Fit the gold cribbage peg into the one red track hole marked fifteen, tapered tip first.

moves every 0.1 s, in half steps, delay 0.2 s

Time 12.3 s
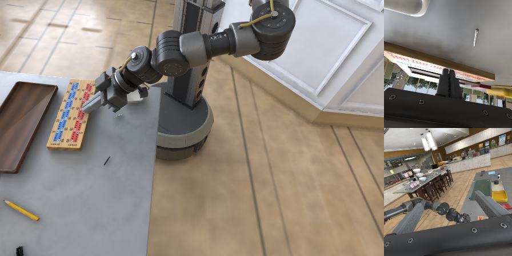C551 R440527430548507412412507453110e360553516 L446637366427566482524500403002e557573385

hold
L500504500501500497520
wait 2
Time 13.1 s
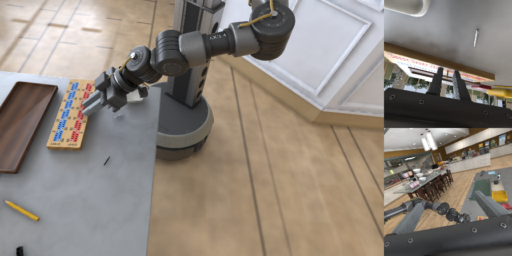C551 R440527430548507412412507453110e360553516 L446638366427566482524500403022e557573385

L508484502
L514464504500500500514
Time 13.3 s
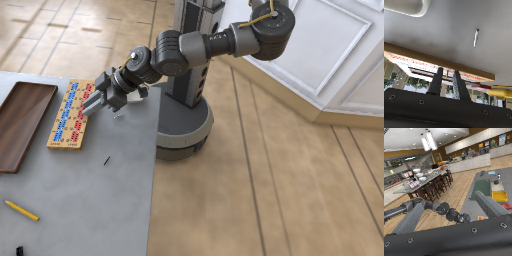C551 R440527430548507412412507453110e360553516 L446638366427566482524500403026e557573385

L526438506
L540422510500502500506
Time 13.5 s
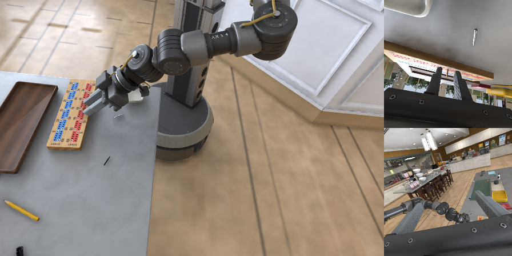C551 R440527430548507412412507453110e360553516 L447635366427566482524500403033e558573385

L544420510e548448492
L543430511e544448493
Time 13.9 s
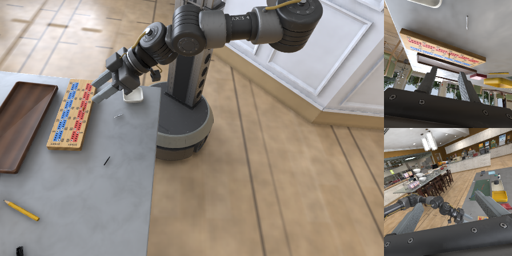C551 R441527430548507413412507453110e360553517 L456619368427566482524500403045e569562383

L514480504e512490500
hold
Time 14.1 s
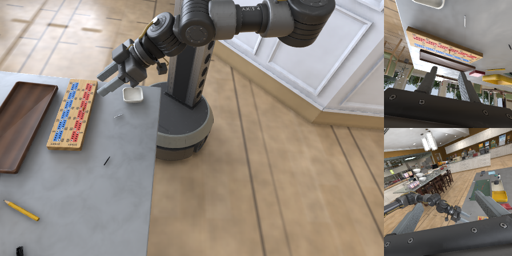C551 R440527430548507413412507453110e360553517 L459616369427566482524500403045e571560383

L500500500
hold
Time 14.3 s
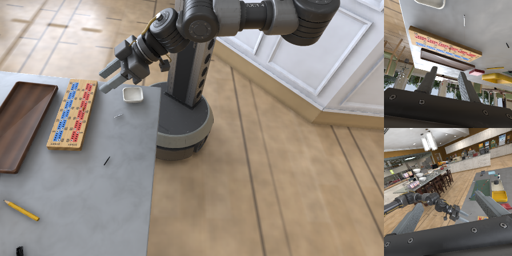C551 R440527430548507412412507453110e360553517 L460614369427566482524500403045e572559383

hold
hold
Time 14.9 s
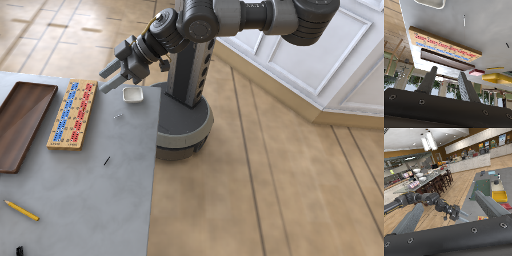C551 R440527430548507412412507453110e360553517 L460614369427566482523500403045e572559383

hold
hold
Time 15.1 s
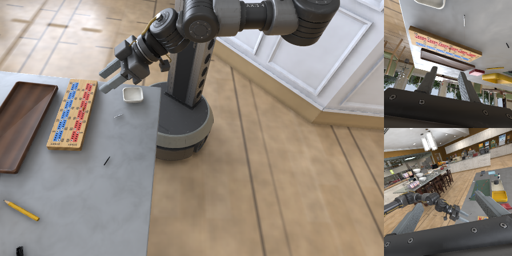C551 R440527430548507412412507453110e360553517 L460614369427566482523500403045e572559383

done
